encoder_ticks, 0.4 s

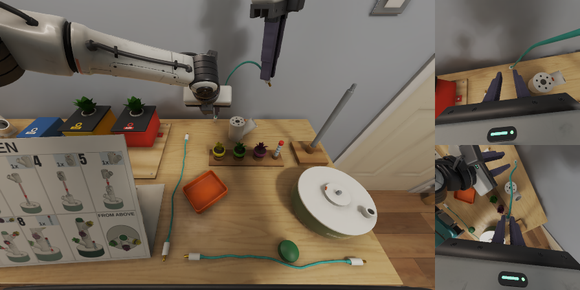R joints 120 9 -108 47 119 -107 -13, 551 -127 280, -6 -7 -100, 76 -65 0, 12. L joints 109 11 -117 86 72 -58 84, 629 25 105, 61 -2 -80, -3 -100 0, 31. Torso joints 274. Base. Head 0 49. Camera 148 0 461, 66 0 -75, 0 -100 0
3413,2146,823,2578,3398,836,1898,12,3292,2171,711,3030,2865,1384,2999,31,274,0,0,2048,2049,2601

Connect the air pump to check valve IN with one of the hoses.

3403,2097,847,2500,3396,860,1928,0,3269,2161,707,2999,2854,1397,2991,31,274,0,0,2048,2049,2601
